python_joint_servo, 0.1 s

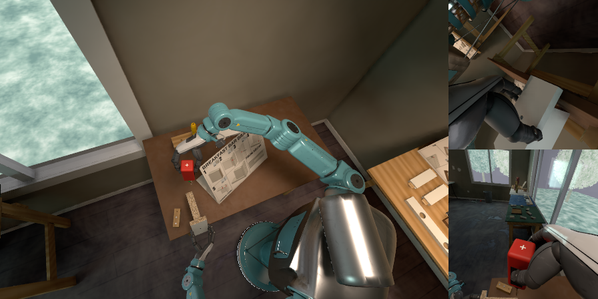R joints 110 7 -65 49 -79 73 -155, 595 55 1229, -29 48 -83, 86 51 -1, 35, tips 12 22 124, 19 72 126, 3 73 126. L joints 47 56 -81 86 0 41 -57, 481 169 817, 80 -61 0, 58 76 29, 72, tips 16 -7 125, 21 -97 126, 5 -92 125. Torso joints 285. Base. Camera 392 238 1910, 18 -42 -89, -85 -52 7
right.servo_j([1.925, 0.118, -1.138, 0.847, -1.376, 1.273, -2.701])
right.gripper.move(0.035)
right.move_thumb(0.012, 0.022, 0.124)
right.move_index(0.019, 0.072, 0.126)
right.move_middle(0.003, 0.073, 0.126)
left.servo_j([0.812, 0.978, -1.418, 1.499, -0.007, 0.723, -0.998])
left.gripper.move(0.072)
left.move_thumb(0.016, -0.007, 0.125)
left.move_index(0.021, -0.097, 0.126)
left.move_middle(0.005, -0.092, 0.125)
torso.move(0.285)
base.move(0.000, 0.000, 0.000)

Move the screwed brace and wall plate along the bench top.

right.servo_j([1.924, 0.120, -1.138, 0.851, -1.376, 1.272, -2.700])
right.gripper.move(0.020)
right.move_thumb(0.019, 0.065, 0.105)
right.move_index(0.020, 0.042, 0.115)
right.move_middle(0.005, 0.056, 0.120)
left.servo_j([1.022, 1.050, -1.583, 1.646, -0.087, 0.581, -0.744])
left.gripper.move(0.058)
left.move_thumb(0.018, -0.054, 0.113)
left.move_index(0.021, -0.070, 0.127)
left.move_middle(0.004, -0.074, 0.123)
torso.move(0.286)
